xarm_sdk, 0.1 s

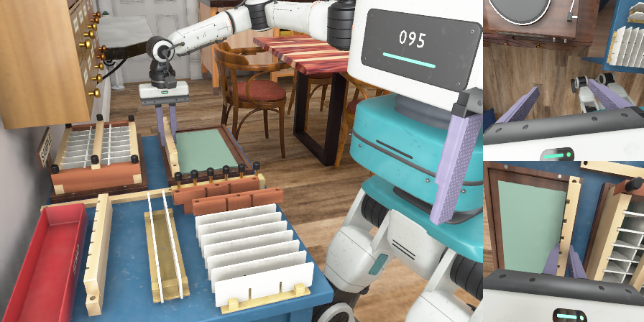R 370 -580 797, 0 -1 -100, 97 -23 0, 20. L 330 290 1029, 0 0 -100, 0 -100 0, 128. Base. Camera 676 406 1263, -43 -77 -47, -87 49 0
right.set_servo_cartesian([370.5, -579.8, 796.9, 179.8, 0.3, 76.9])
right.set_gripper_position(130)
left.set_servo_cartesian([330.4, 289.6, 1029.2, -180.0, 0.0, 0.0])
left.set_gripper_position(850)
base.move(0.0, 0.0, 0.0)

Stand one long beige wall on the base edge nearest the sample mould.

right.set_servo_cartesian([370.5, -579.8, 791.9, 179.7, 0.4, 76.9])
right.set_gripper_position(59)
left.set_servo_cartesian([330.2, 289.9, 1029.2, -180.0, 0.0, 0.0])
base.move(-0.1, 0.0, 0.0)
